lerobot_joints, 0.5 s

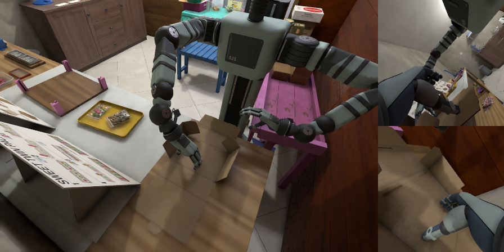R joints 101 6 47 56 13 -45 -95, 589 10 822, 1 2 -100, 2 100 2, 73, tips 13 -3 105, 17 82 105, 3 82 105, -10 83 102. L joints 91 81 51 123 -11 -45 -119, 338 137 880, 7 -78 -62, -6 61 -79, 72, tips 12 3 105, 17 -81 105, 3 -84 105, -10 -83 102. Torso joints 650. Base. Camera 911 186 1380, -60 -33 -73, -51 86 3
{"right_j1.pos": 101.5, "right_j2.pos": 6.4, "right_j3.pos": 46.9, "right_j4.pos": 56.2, "right_j5.pos": 12.8, "right_j6.pos": -45.2, "right_j7.pos": -94.7, "right_grip.pos": 90, "right_thumb_x.pos": 12.8, "right_thumb_y.pos": -3.2, "right_thumb_z.pos": 105.2, "right_index_x.pos": 17.3, "right_index_y.pos": 82.0, "right_index_z.pos": 105.5, "right_middle_x.pos": 3.4, "right_middle_y.pos": 82.2, "right_middle_z.pos": 104.9, "right_ring_x.pos": -10.2, "right_ring_y.pos": 82.6, "right_ring_z.pos": 102.1, "left_j1.pos": 90.7, "left_j2.pos": 80.9, "left_j3.pos": 51.3, "left_j4.pos": 122.8, "left_j5.pos": -11.2, "left_j6.pos": -44.6, "left_j7.pos": -119.0, "left_grip.pos": 90, "left_thumb_x.pos": 12.3, "left_thumb_y.pos": 2.6, "left_thumb_z.pos": 105.1, "left_index_x.pos": 17.3, "left_index_y.pos": -80.7, "left_index_z.pos": 105.4, "left_middle_x.pos": 3.4, "left_middle_y.pos": -84.2, "left_middle_z.pos": 105.4, "left_ring_x.pos": -10.2, "left_ring_y.pos": -82.6, "left_ring_z.pos": 101.8, "t1.pos": 649.6, "forward.pos": 0.0, "left.pos": 0.0, "turn_left.pos": 0.0}

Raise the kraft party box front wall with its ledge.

{"right_j1.pos": 99.5, "right_j2.pos": 5.7, "right_j3.pos": 46.4, "right_j4.pos": 54.4, "right_j5.pos": 11.9, "right_j6.pos": -45.0, "right_j7.pos": -95.2, "right_grip.pos": 89, "right_thumb_x.pos": 12.8, "right_thumb_y.pos": -2.9, "right_thumb_z.pos": 104.7, "right_index_x.pos": 17.2, "right_index_y.pos": 81.4, "right_index_z.pos": 105.5, "right_middle_x.pos": 3.4, "right_middle_y.pos": 82.0, "right_middle_z.pos": 105.9, "right_ring_x.pos": -10.3, "right_ring_y.pos": 82.3, "right_ring_z.pos": 102.1, "left_j1.pos": 79.3, "left_j2.pos": 72.0, "left_j3.pos": 51.3, "left_j4.pos": 120.9, "left_j5.pos": -16.0, "left_j6.pos": -38.2, "left_j7.pos": -126.4, "left_grip.pos": 90, "left_thumb_x.pos": 12.3, "left_thumb_y.pos": 3.0, "left_thumb_z.pos": 104.1, "left_index_x.pos": 17.3, "left_index_y.pos": -80.9, "left_index_z.pos": 105.0, "left_middle_x.pos": 3.4, "left_middle_y.pos": -82.1, "left_middle_z.pos": 104.8, "left_ring_x.pos": -10.2, "left_ring_y.pos": -82.3, "left_ring_z.pos": 101.8, "t1.pos": 649.1, "forward.pos": 0.0, "left.pos": -0.1, "turn_left.pos": 0.0}
